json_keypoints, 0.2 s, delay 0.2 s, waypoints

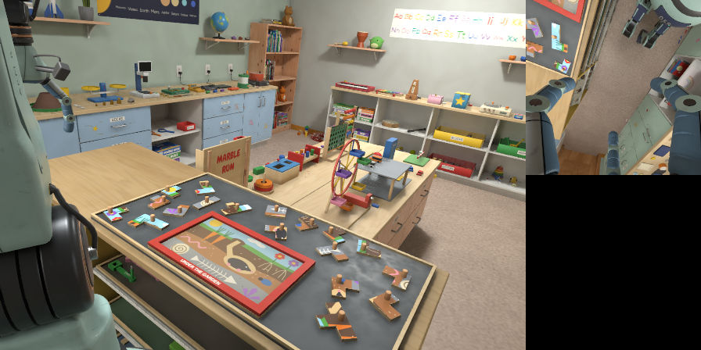R 312 -145 305, 1 1 -100, 11 99 1, 118, tips 0 -68 146, 58 33 147, -58 33 147. Base. Camera -388 97 511, 53 -76 -39, -80 -60 8
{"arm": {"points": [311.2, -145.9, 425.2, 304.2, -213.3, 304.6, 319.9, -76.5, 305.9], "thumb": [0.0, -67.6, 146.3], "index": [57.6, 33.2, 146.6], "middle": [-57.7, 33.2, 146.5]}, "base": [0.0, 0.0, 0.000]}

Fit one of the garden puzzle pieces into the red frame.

{"arm": {"points": [220.7, -215.4, 400.5, 205.1, -267.4, 280.6, 235.0, -163.4, 280.4], "thumb": [0.0, -57.0, 146.5], "index": [41.4, 23.9, 146.6], "middle": [-41.4, 23.9, 146.6]}, "base": [0.2, -0.1, 0.000]}
